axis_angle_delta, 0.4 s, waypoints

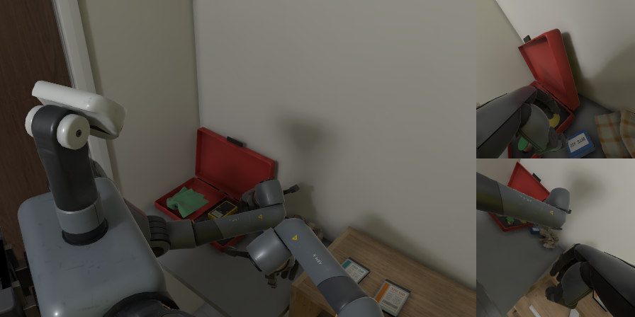R 450 38 995, 1 0 -100, 84 55 0, 20, tips 17 28 124, 25 66 125, 6 65 125, -14 65 121. L 607 361 885, 16 5 -99, 2 -100 -5, 39, tips 17 -19 124, 26 -74 125, 6 -75 125, -15 -75 121. Base. Camera 5 -552 1855, 41 71 -57, 87 -50 0

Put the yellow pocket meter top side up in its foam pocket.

right position: 0.0 0.0 0.0; rotation: 0.98 0.20 0.01 0.1; gripper: 2.1; thumb: 0.0 0.0 0.0; index: 0.0 0.0 0.0; middle: 0.0 0.0 0.0; ring: 0.0 0.0 0.0
left position: 1.3 -2.6 0.0; rotation: -0.03 -0.19 -0.98 3.0; gripper: 4.0; thumb: 0.0 0.1 0.0; index: 0.0 -0.1 0.0; middle: 0.0 0.0 0.0; ring: 0.0 0.0 0.0
base: 0.0 0.0 0.0
